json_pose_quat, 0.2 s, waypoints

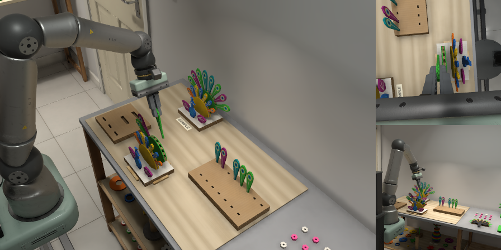R 462 -37 224, 0 -34 -94, -100 1 0, 5. Camera 12 -855 971, 43 62 -65, 82 -58 0
{"arm": {"position": [0.462, -0.037, 0.224], "rotation": [0.123, 0.693, -0.700, 0.123], "gripper": 0.005}}

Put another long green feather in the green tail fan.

{"arm": {"position": [0.454, 0.007, 0.222], "rotation": [0.161, 0.685, -0.692, 0.158], "gripper": 0.006}}
